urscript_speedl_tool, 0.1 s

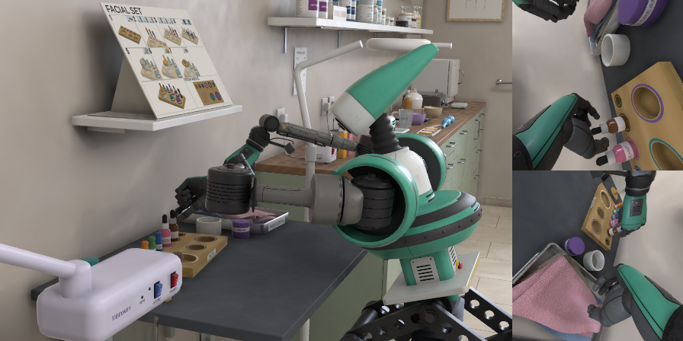R -48 452 2095, -21 90 39, -60 20 -78, 26, tips 15 26 124, 21 68 125, 4 67 125, -13 67 122, -27 70 109. L -197 472 1849, -72 65 -26, 32 -2 -95, 23, tips 15 -20 124, 15 -74 126, 6 -43 74, -10 -40 66, -21 -39 60. Base. Camera 1343, 0 18 98, 100 -2 0

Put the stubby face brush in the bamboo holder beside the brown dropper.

speedl(in_tool([0.000, 0.000, 0.000, 0.00, 0.00, 0.00]), a=5) # right
rq_move(186) # right
set_thumb([0.000, 0.000, 0.000]) # right
set_index([0.000, 0.000, 0.000]) # right
set_middle([0.000, 0.000, 0.000]) # right
set_ring([0.000, 0.000, 0.000]) # right
set_little([0.000, 0.000, 0.000]) # right
speedl(in_tool([-0.016, 0.031, -0.049, 0.03, -0.01, 0.02]), a=5) # left
rq_move(193) # left
set_thumb([0.000, 0.000, 0.000]) # left
set_index([0.000, 0.000, 0.000]) # left
set_middle([0.000, 0.000, 0.000]) # left
set_ring([0.000, 0.000, 0.000]) # left
set_little([0.000, 0.000, 0.000]) # left
set_base([0.000, 0.000, 0.00])
